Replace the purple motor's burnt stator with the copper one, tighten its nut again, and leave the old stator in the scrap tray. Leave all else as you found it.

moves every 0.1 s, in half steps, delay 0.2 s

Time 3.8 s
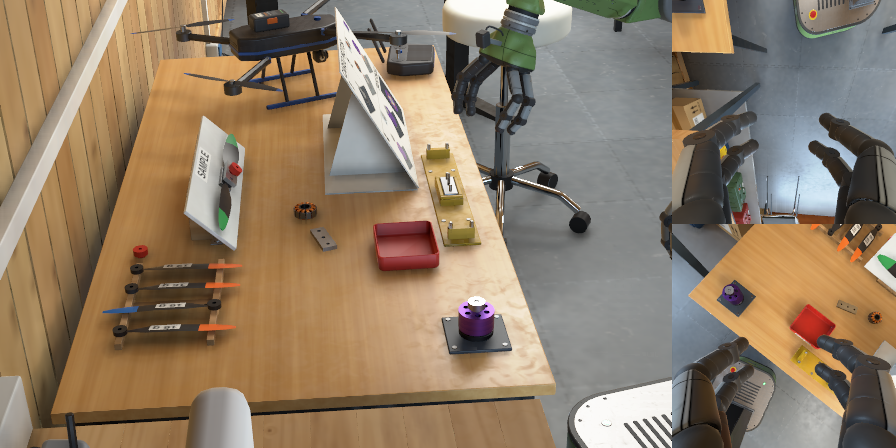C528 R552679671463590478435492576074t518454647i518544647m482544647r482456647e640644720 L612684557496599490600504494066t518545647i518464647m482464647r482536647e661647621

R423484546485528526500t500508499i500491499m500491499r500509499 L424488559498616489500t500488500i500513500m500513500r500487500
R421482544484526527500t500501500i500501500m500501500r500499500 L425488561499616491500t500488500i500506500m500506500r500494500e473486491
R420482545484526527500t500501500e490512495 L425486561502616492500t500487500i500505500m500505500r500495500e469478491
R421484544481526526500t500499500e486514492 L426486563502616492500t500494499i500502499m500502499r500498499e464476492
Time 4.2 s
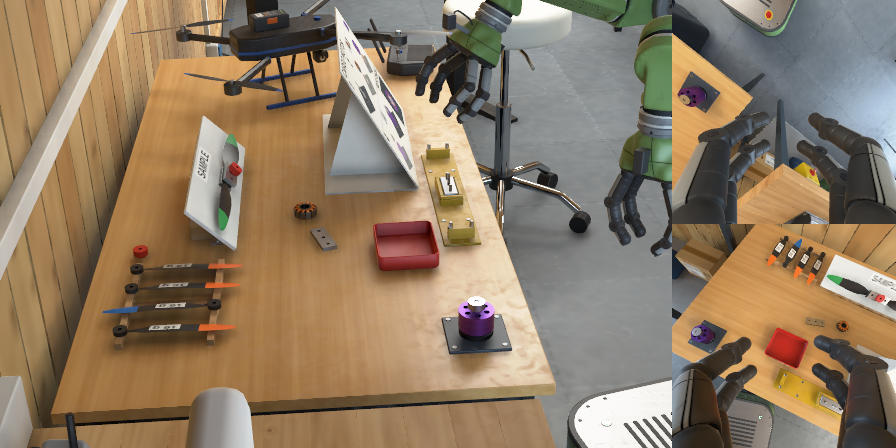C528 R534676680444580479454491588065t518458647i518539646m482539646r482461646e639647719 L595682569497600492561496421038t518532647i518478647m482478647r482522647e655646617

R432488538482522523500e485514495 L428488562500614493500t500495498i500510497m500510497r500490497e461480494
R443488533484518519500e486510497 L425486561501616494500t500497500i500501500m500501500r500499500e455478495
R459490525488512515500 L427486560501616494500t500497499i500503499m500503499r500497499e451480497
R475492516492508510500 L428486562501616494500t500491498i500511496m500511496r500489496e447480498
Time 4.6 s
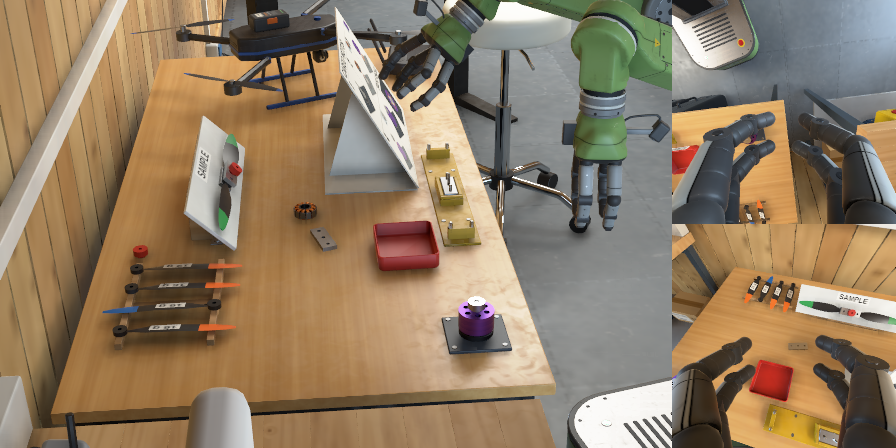C528 R518672689429567480471497596071t518457647i518543647m482543647r482457647e636649717 L578679582498600495480494402022t518522646i518484645m482484645r482516645e648642615

R488496507497504507500 L428486562502616496500t500498501i500498501m500498501r500502501e443482503
R498498501499502503500 L428486562503616498500t500496500i500505499m500505499r500495499e440482502
L428486562503616498500t500502502i500492503m500492503r500508503
L427486560503614498500
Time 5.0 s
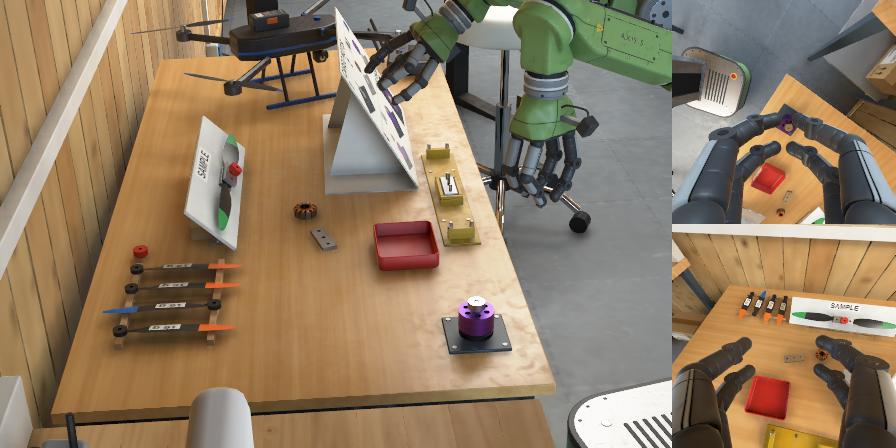C528 R513671692424562481476500597071t518457647i518543647m482543647r482457647e634650717 L562677595500600497413498451013t518517646i518488645m482488645r482512645e636637615

L434488553502602499500e440484509
L445488544503586501500t500501500
L463490532503562501500i500499500m500499500r500501500
L479494520501538502500
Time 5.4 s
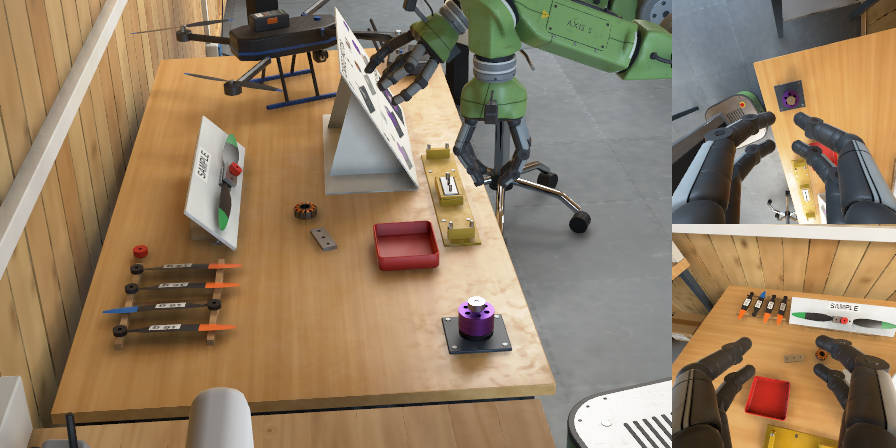C528 R513671692424562481476500597071t518457647i518543647m482543647r482457647e635650717 L547674607501600499404501528020t518518647i518482647m482482647r482518647e622634617

L491496508501518502500
R503498501 L499498503501506502500
hold
hold
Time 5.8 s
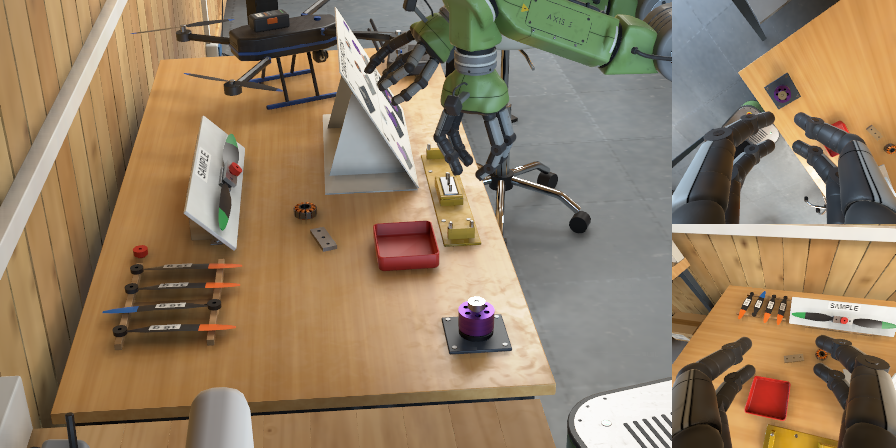C528 R513671692424562481476500597071t518457647i518543647m482543647r482457647e635650717 L543673611501600500414501551021t518518647i518482647m482482647r482518647e616632618

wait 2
R504498500 L503498498
hold
L504498500
hold
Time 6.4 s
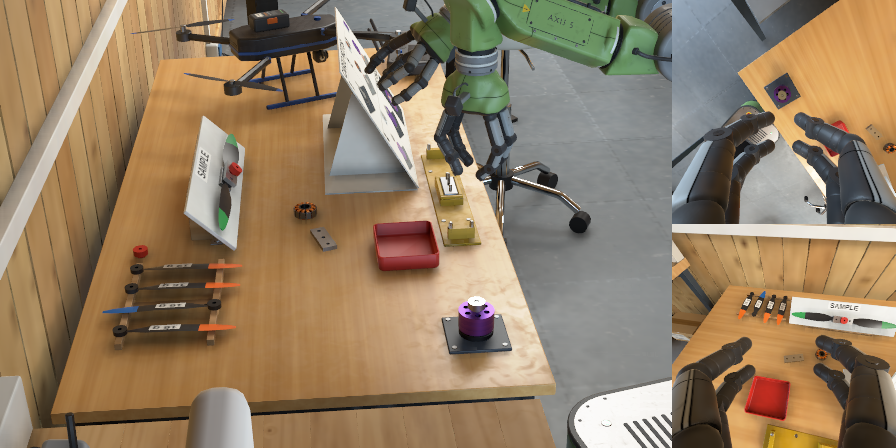C528 R513671692424562481476500597071t518457647i518543647m482543647r482457647e635650717 L543673610500600500414500551021t518518647i518482647m482482647r482518647e617632618

R502498499
hold
R502502499 L502500499
R503508501e497514499 L503508501e497512499
R503520501e497526499 L503520501e497524499
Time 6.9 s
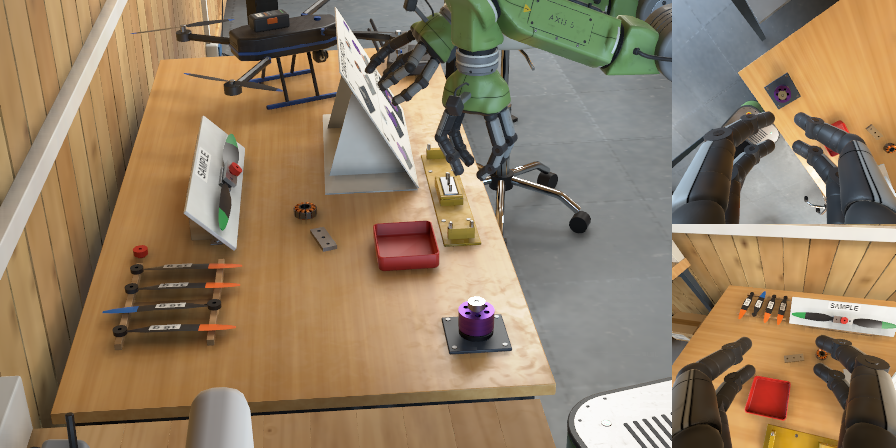C528 R513671692424562481476500597071t518457647i518543647m482543647r482457647e635650717 L543673610500600500414500551021t518518647i518482647m482482647r482518647e617632618

R503532501e497536499 L503532501e497534499
R502540499e497540499 L502540499e497540499
R502550499e500546500 L502550499e500548500
R503554501e500548500 L502556499e500552500
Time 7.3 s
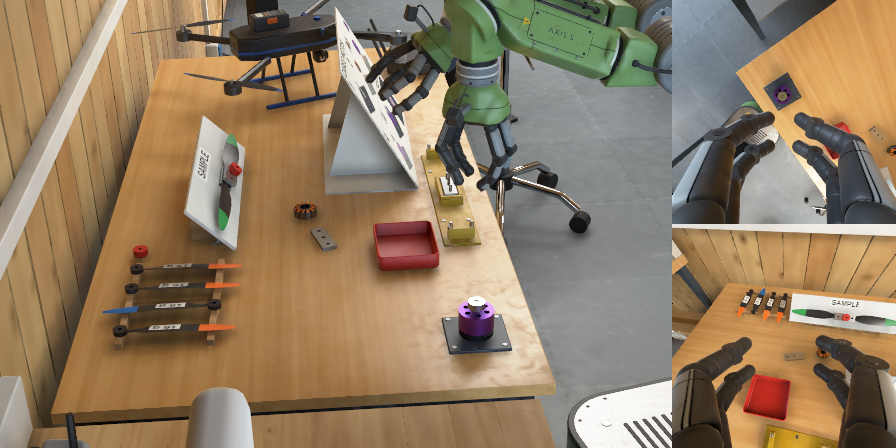C528 R513677692424562481476500597071t518457647i518543647m482543647r482457647e635655717 L543679610500600500414500551021t518518647i518482647m482482647r482518647e617637618

R503552501e500548500 L503552501e500550500
R503546501e497548499 L503546501e500546500
R502544499e497546499 L503544501e498546501
R503544501e497546499 L503544501e497548499
